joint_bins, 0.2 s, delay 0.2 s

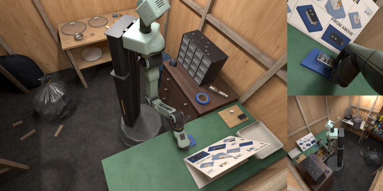R joints 35 1 128 -5 -93 8, 459 -263 26, 2 2 -100, 71 -70 0, 10, tips 22 34 129, 24 74 131, 8 52 87, -14 48 78. Torso joints 558. Base. Camera 337 -665 1103, -24 51 -83, 90 43 1

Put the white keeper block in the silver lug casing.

131 134 134 130 117 125 13 128 128 128 128 128 128 128 128 129 128 128 128 128 128 128 128
